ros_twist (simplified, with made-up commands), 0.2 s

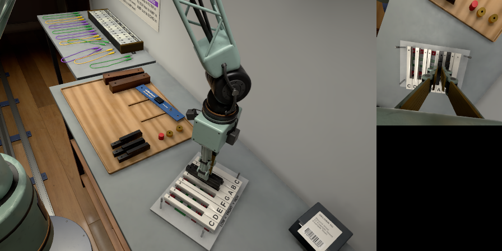R 565 -344 92, 2 -3 -100, 96 26 1, 12. Base. Camera 142 -604 732, 55 48 -69, 74 -66 13

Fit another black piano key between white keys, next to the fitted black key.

twist: {linear: {x: 0.000, y: 0.000, z: -0.025}, angular: {x: 0.00, y: 0.00, z: 0.00}}
gripper: {position: 0.008}
cmd_vel: {linear: {x: 0.000, y: 0.000}, angular: {z: 0.00}}
